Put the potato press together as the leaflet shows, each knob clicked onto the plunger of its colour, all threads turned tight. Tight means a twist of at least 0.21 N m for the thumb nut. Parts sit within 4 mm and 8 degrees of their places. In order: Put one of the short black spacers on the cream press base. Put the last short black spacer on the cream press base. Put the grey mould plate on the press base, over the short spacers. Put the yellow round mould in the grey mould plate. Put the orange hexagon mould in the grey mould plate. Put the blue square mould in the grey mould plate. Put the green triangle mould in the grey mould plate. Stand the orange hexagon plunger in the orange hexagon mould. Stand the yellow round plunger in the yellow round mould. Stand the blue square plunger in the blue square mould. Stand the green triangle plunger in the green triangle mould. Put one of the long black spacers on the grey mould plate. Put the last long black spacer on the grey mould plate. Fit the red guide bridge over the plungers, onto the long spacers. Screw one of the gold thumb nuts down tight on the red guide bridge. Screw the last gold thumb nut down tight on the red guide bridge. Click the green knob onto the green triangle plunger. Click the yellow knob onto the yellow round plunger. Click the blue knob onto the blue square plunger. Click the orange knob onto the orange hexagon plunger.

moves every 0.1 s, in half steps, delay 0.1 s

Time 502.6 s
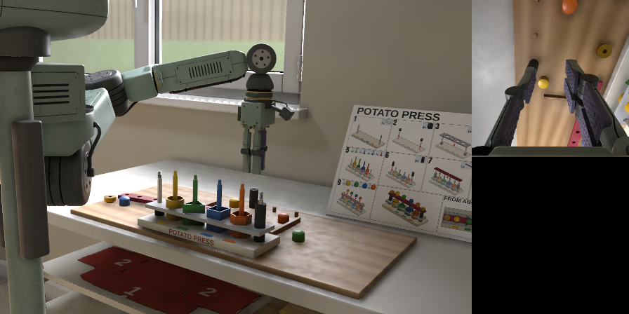C511 R516561546500600499454499411038e429521534

R499528547
R502536523
R503524506
hold
hold
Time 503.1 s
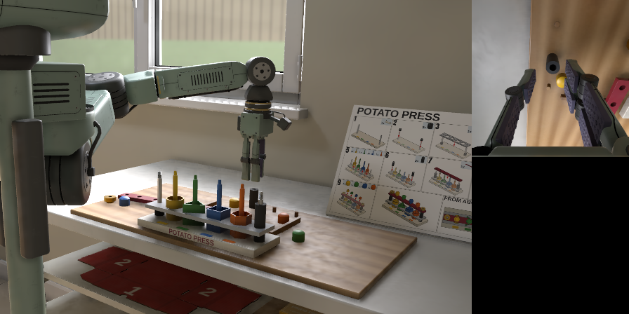C511 R516567555500600500454500411038e430522535

hold
R499516496
R497532494
R499542496
R500544497
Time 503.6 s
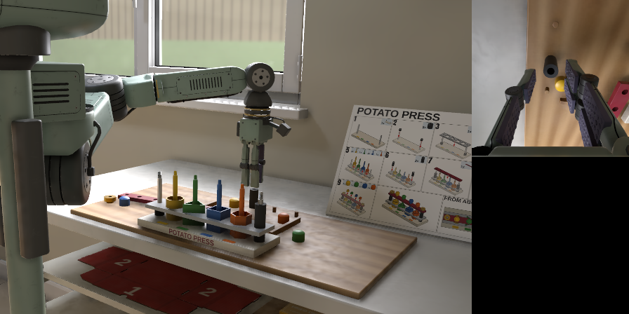C511 R516572554500600500455500411038e429523535

R499538499
R500530500
R501514499
hold
R500500500
